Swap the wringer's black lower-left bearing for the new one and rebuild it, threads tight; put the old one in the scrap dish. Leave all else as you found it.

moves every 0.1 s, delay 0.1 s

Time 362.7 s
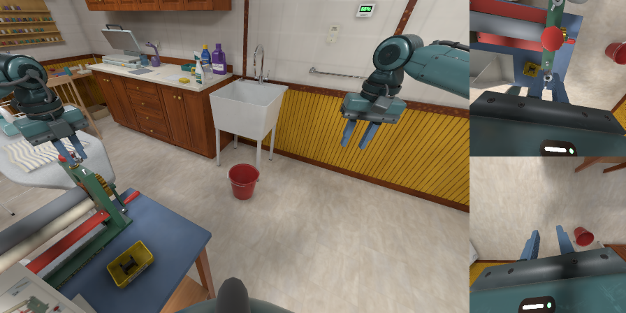C538 R580570350500600500403500526034e614529285 L397579344501600500553500585017e377530271

L497507501500496501500
L499503500500498500500
hold
hold
hold
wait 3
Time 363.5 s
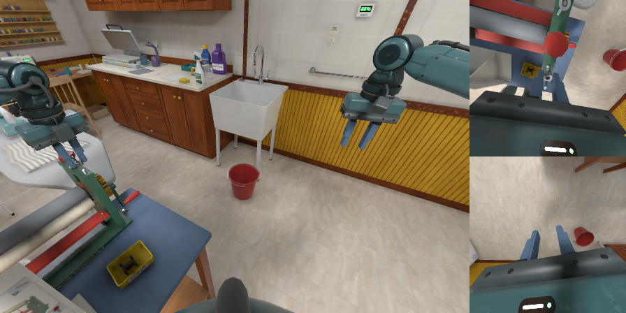C538 R580570350500600500403500526034e614529285 L396581344500600500549500587017e377530271

L500501500
L499504500
L499506500501500499500
L499506501
L499505500
L499505500
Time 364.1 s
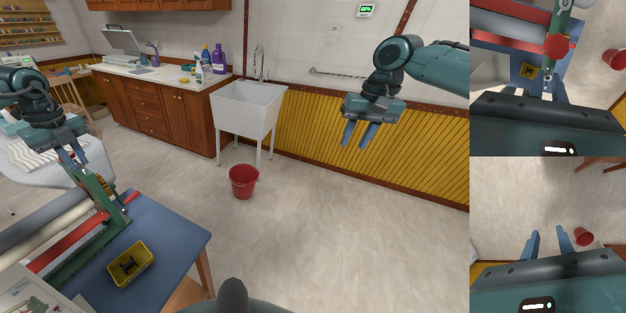C538 R580570350500600500403500526034e614529285 L396583344501600501549499587017e377531271

L500506500
L500506500
L500505500
L500505500500500499500
L500506500
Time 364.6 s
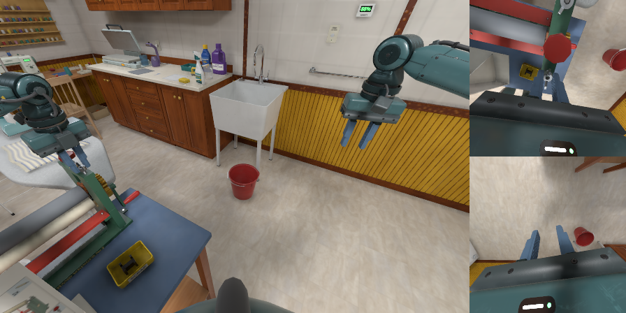C538 R580570350500600500403500526034e614529285 L395586344502600501549498587017e377533271

L500506500
L500505500
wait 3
L500500500
hold
hold
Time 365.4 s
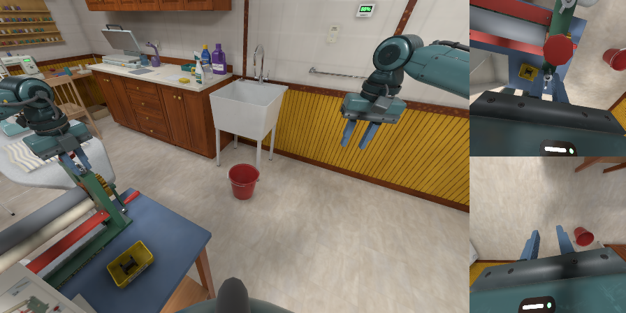C538 R580570350500600500403500526034e614529285 L395587344502600501549499587017e376533271

hold
L500500500500500500517
hold
hold
hold
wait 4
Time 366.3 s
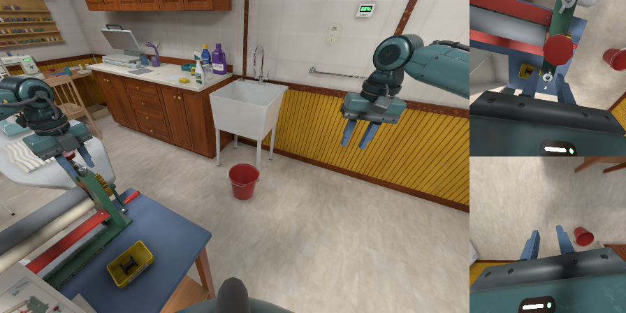C538 R580570350500600500403500526034e614529285 L395587344502600501549499587034e376533271

L498500502500500500506
L495500508
L493501513
L494501513
L498500513
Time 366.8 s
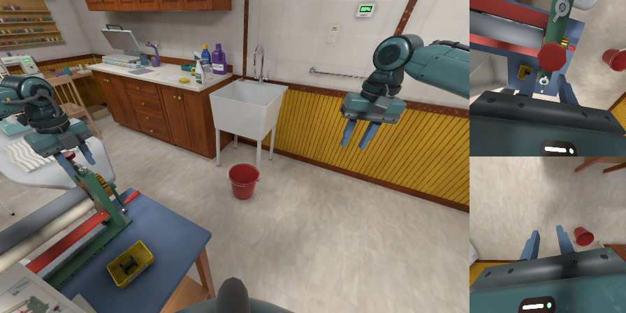C538 R580570350500600500403500526034e614529285 L393588348502600501549499587040e379533274

L504499516
L509500516
L512500512
L514500504
L521499493
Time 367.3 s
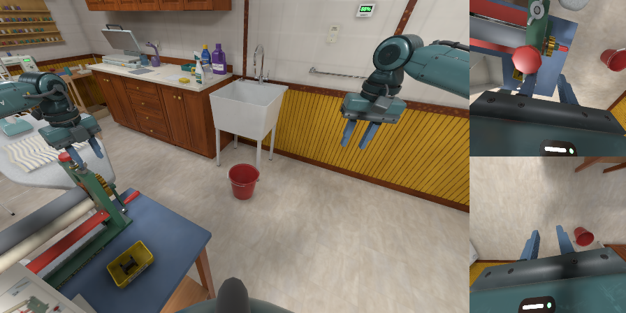C538 R580570350500600500403500526034e614529284 L397588355502600501549499587040e383533280

L524499486
L517500486
L505500487500500500500
L495501485
L490501483
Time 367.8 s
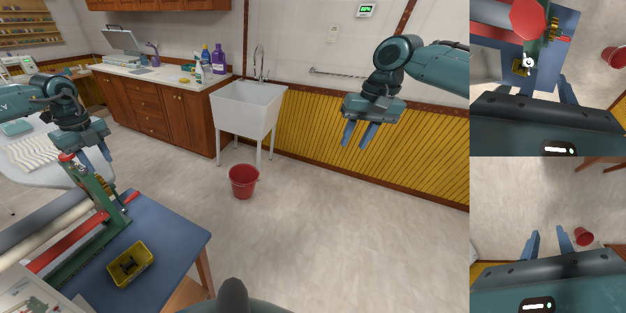C538 R580571350500600500403500526034e614529284 L404588348501600501549498587040e379533275

L488501487
L486501496
L479500507
L475500514
L483501514
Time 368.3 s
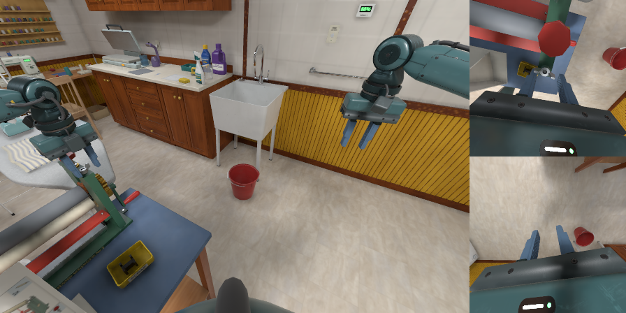C538 R579570350500600500403500526034e614529285 L395588347502600501549498587040e378534273

L495501513
L505499516
L510499518
L512500512
L514500503e504494504
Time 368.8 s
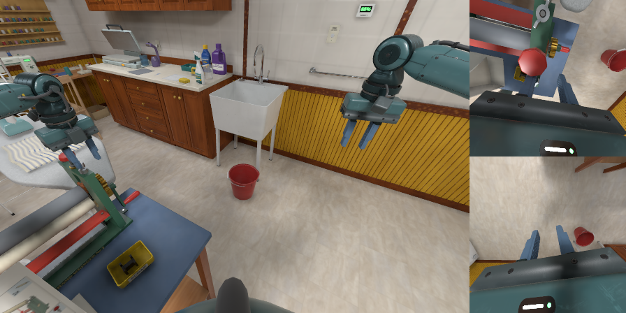C538 R580570350500600500403500526034e614529285 L395588355502600501549499587040e383533280

L521500493e499494498
L524500487e495499493
L517500486
L505500486
L496500484
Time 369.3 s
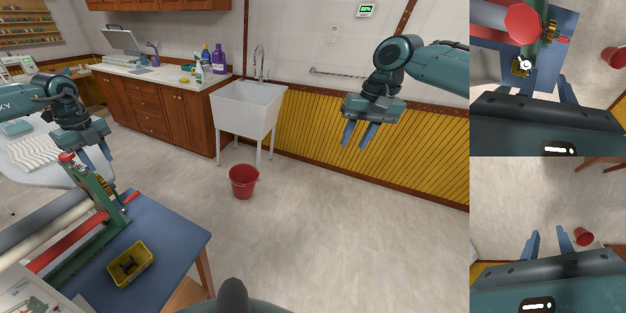C538 R580570350500600500403500526034e614528285 L405588350501600501549498587040e380532277

L490501483
L488501488
L486500496
L479500507
L476500514
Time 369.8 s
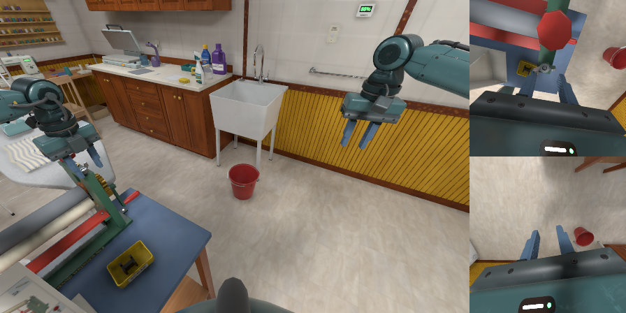C538 R579570350500600500403500526034e614529285 L397588346502600501549498587040e377533272

L483500514
L495501513
L505500516
L510500517
L512499513
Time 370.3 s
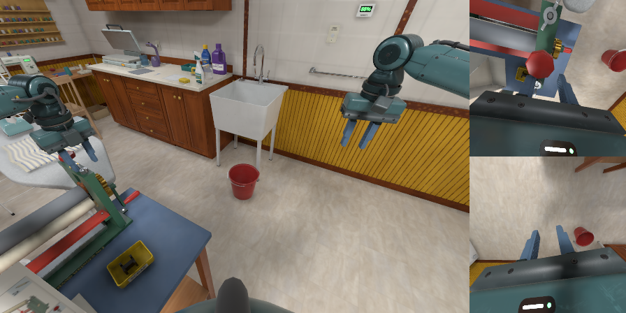C538 R580570350500600500403500526034e614529285 L394588353502600501549499587040e382533279

L514500504
L521500493
L524500486
L517500486
L505500487
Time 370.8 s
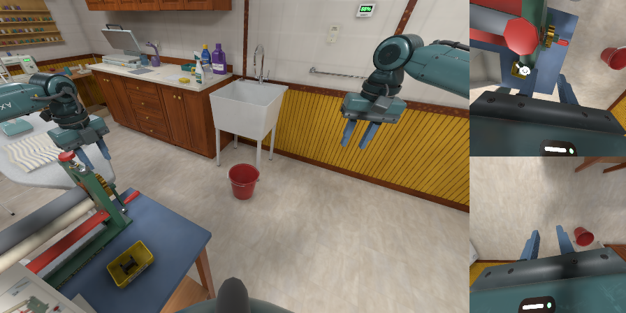C538 R580570350500600500403500526034e614529285 L404588351501600501549498587040e381533278

L496500484
L492501483
L494501489
L498500497
hold
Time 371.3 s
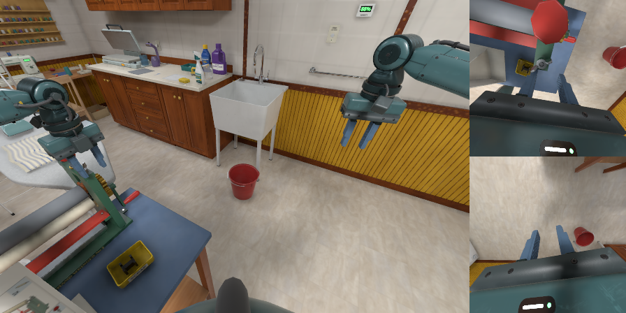C538 R580570350500600500403500526034e614529285 L402588345502600501549498587040e378534273

hold
hold
L495500498
L489500499e498497496
L480500505
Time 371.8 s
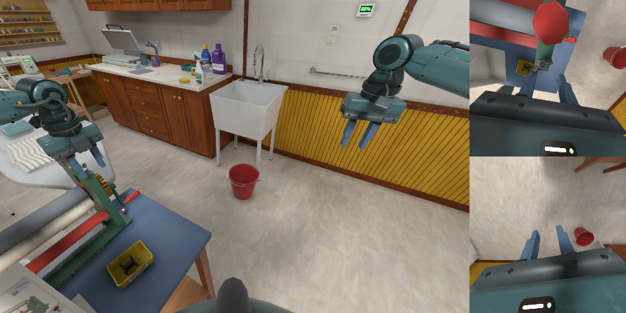C538 R579570350500600500403500526034e614528285 L401588344502600501549499587040e377533272

L475501512
L481501514
L493500513
L503500515
L509500518
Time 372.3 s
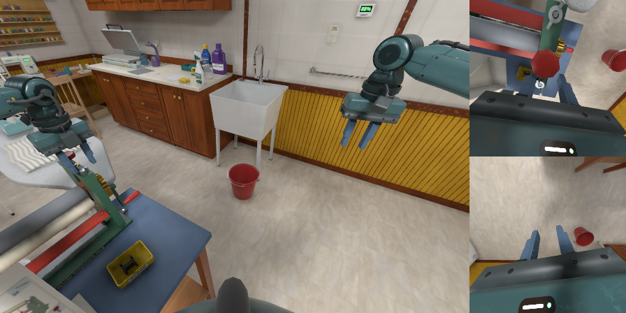C538 R580570350500600500403500526034e614529285 L393589351502600501549499587040e380533277

L512500514
L513499506
L519499495
L525500487
L519500485
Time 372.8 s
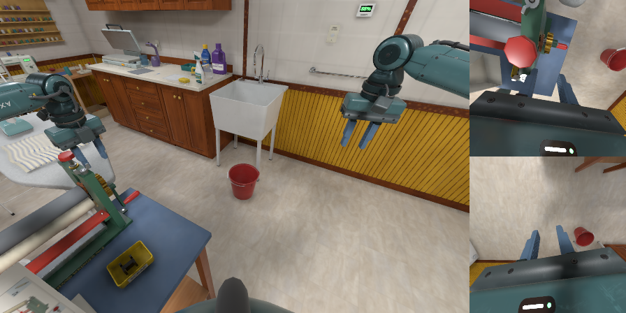C538 R580570350500600500403500526034e614529285 L403589353502600501549498587040e382533279

L508500487
L497500485
L490501482
L488501486
L487500495
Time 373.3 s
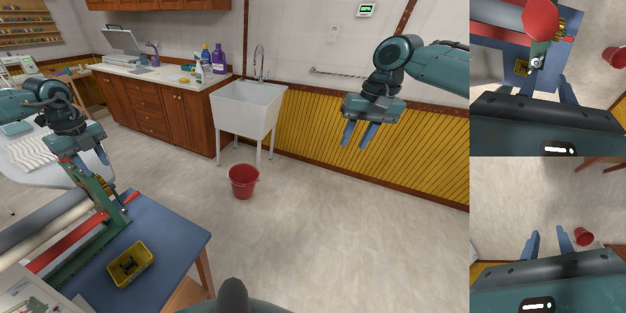C538 R580570350500600500403500526034e614529285 L402589345502600501549498587040e377533272

L480500506
L476501511500500500492
L488501504
L503500495500500500489
L506499492
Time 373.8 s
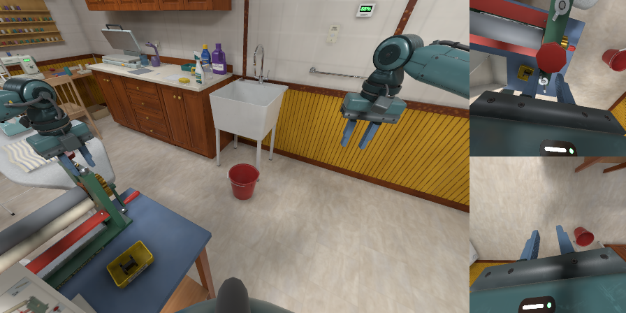C538 R580570350500600500403500526034e615529284 L395589346502600501549498587027e377534272

L502499495
hold
hold
L501500500500500500476
hold
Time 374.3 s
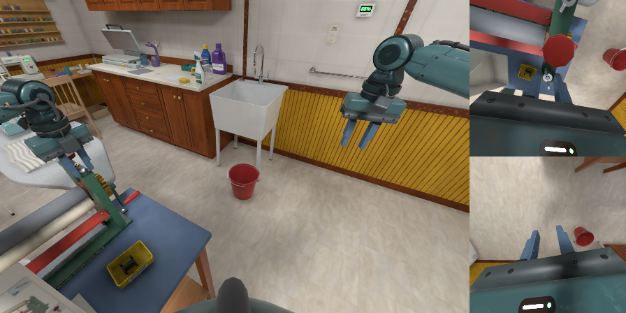C538 R580570350500600500403500526034e614529285 L396589344502600501549498587020e376534271

hold
L500500500
L500500500500502500500
L500500500500509500500e500497499
L500500500500515500500
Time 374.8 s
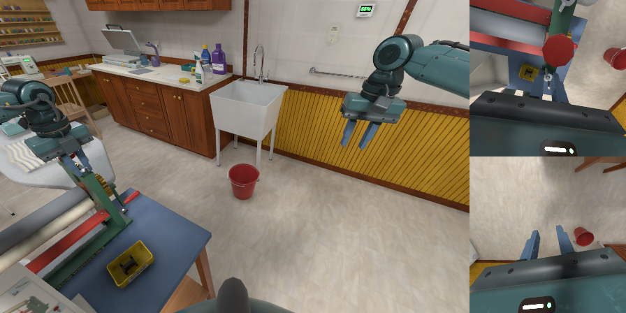C538 R580570350500600500403500526034e614529285 L395589344502600501554498584015e376534271

L501500500500518500500
L500500500500519500500
L500500500500519500500
L500500500500519500500
L500500500500519500500
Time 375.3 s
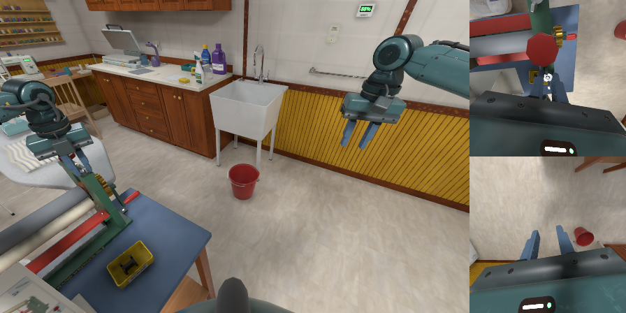C538 R580570350500600500403500526034e614529285 L395589344502600501580498560015e376534271

L500500500500519501500
L500500500500520501500
L500500500500519500500
L500500500500515500500
L500500500500510500500
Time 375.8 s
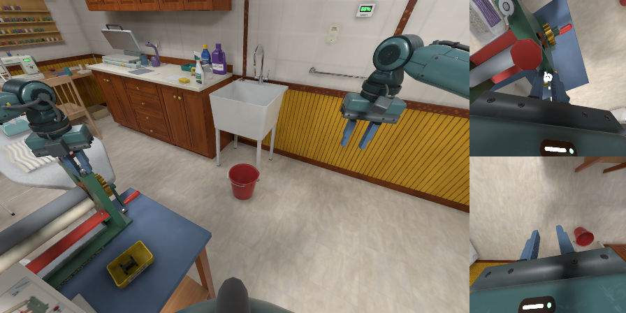C538 R580570350500600500403500526034e614529285 L395589344501600501595499532016e376534271

L500500500500508500500
L500500500500508500500
L500500499500508500500
L500500500500508500500
L500500500500508500500
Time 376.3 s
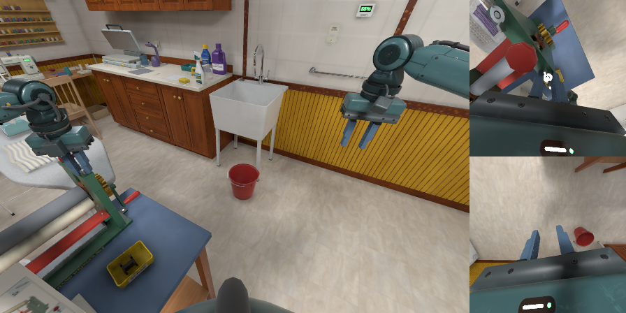C538 R580570350500600500403500526034e614529285 L395589344501600501598499520016e376534271

L500500500500508500500
L500500500500509500500
L500500500500509500500
L500500500500499500500
hold
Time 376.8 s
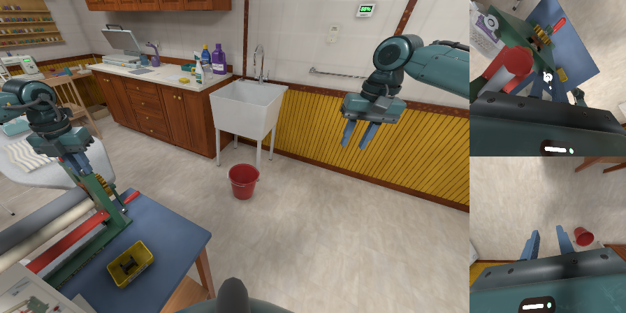C538 R580570350500600500403500526034e614529285 L396589344501600500599499512016e376535271

hold
hold
hold
L500500500500500500514
hold
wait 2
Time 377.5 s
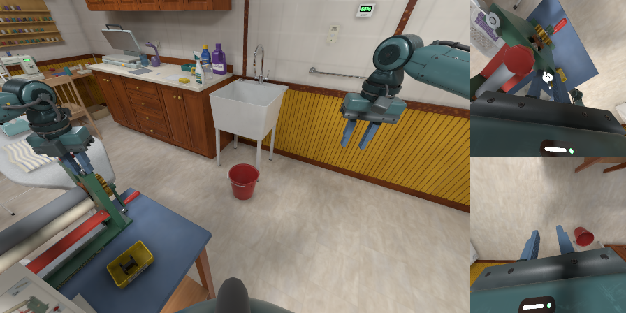C538 R580570350500600500403500526034e614529285 L396589344501600501599499514030e376535271

L500499500
L500490500
L500478500500499500500
L498467500500488500500
L495461499500473500500
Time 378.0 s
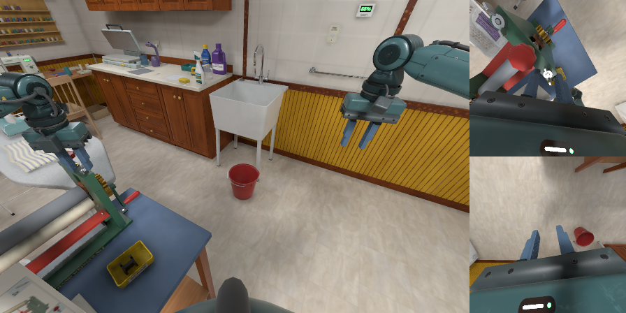C538 R580570350500600500403500526034e614529285 L395582344501600500599499517030e377532271

L487461497500465500500
L477464495500462501500
L466473492500460501500
L457483490500457500503
L451495488500456500500e494498489
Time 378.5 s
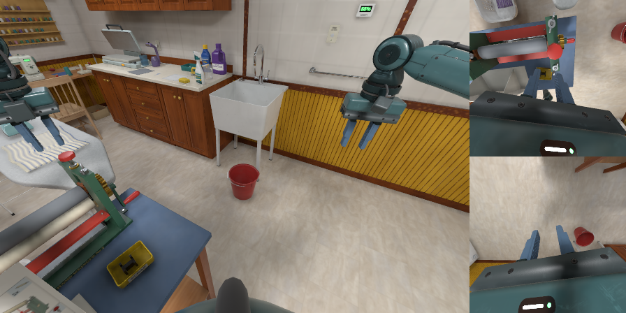C538 R579571350500600500403500526034e614529285 L383564342500600501565499576030e376528268

L449503488500455501500e495498489
L450510488500455501500
L452514488500456500500
L458515490500461500500
L466514492500468501500
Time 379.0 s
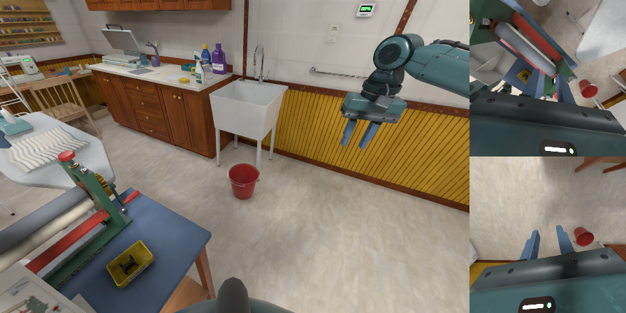C538 R580570350500600500403500526034e614528285 L356567335501600501484500599033e374529264

L481509495500482501500
hold
hold
L500500501500500500500
hold
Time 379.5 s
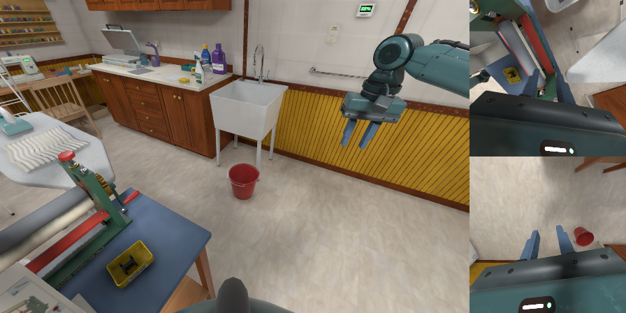C538 R580570350500600500403500526034e614528285 L348570334500600500462500593033e373530264

L500500500 B498501503
B492507514
B482514531
B472521547
B466526556
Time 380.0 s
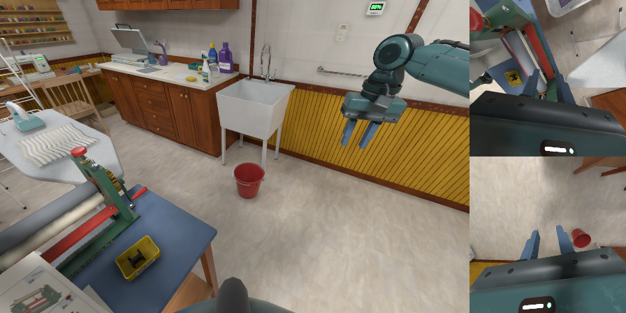C539 R579570350500600500403500526034e614528284 L348570334500600500462500593033e373530263

B464527560
B466525556
B472520546
B481514531
B492506514
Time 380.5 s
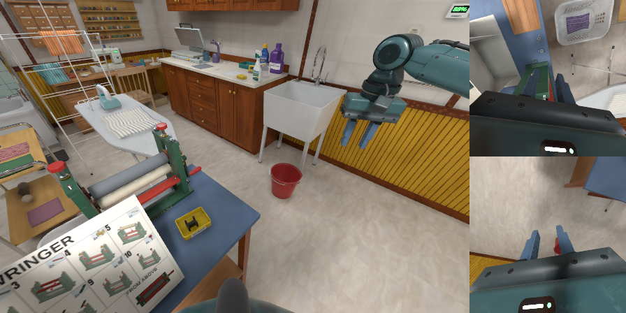C538 R580570350500600500403500526034e614528285 L349571334501600501462500593033e373530263

hold
hold
hold
hold
hold
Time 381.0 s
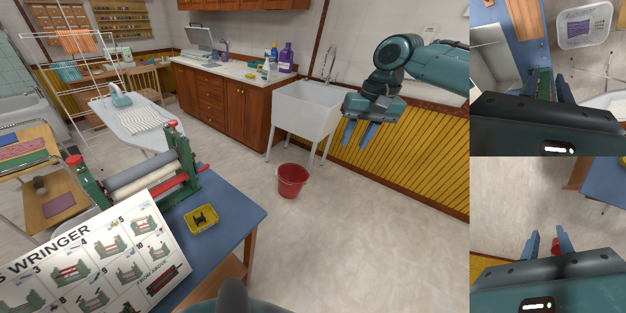C538 R580570350500600500403500526034e614528285 L349570334500600500462500593033e374530264

hold
hold
hold
hold
L501513499
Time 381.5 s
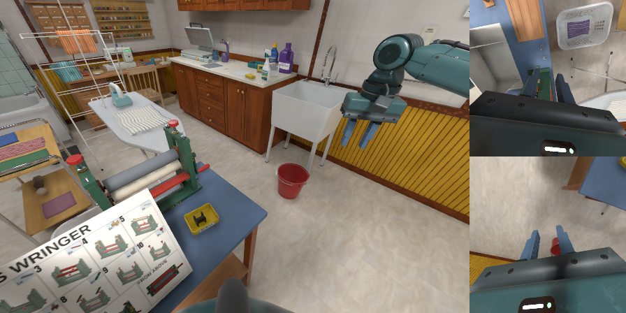C538 R580570350500600500403500526034e614528285 L349570334500600500462500593033e373530264

L502527498
L502538497
L502545497
L502549496
L503550496
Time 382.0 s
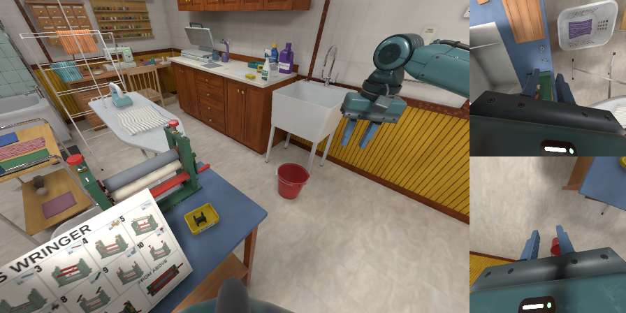C538 R580570350500600500403500526034e614528285 L350589332500600500462500593033e371537260

L503549496
L503550496500501500500
L503550496
L503549496
L502549496
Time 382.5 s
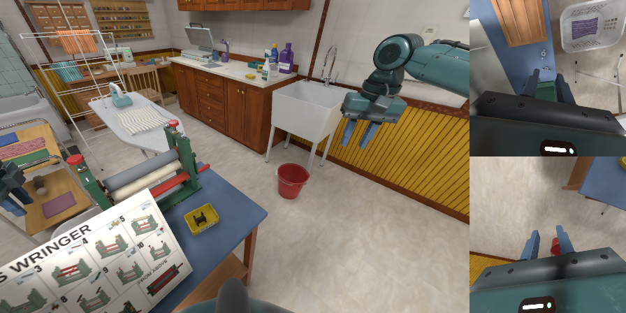C538 R580570350500600500403500526034e614528285 L351620330500600500462500593033e371545260

L503549496e505511509
L503549496
L502547497
L502540497
L502529498500500501500
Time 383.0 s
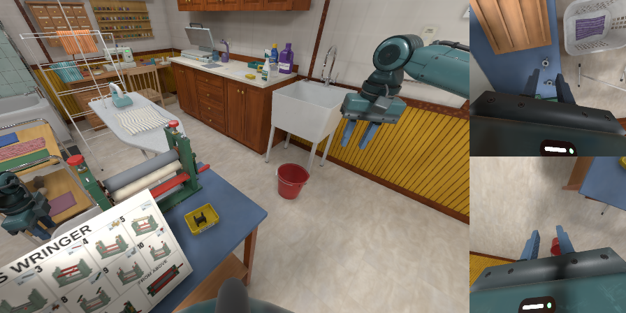C538 R580571350500600500403500526034e614529285 L353645328501600500462500593033e375554267

L501515498
L500505499
hold
hold
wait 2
L501509499
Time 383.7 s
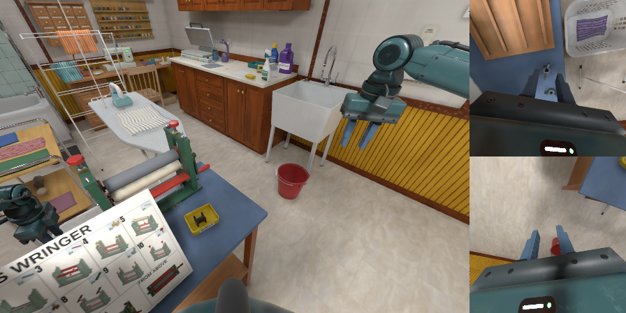C538 R580571350500600500403500526034e614529285 L353651328500600500462500593033e376556268

L502518499
L501519500
L500515500
L500508500
hold
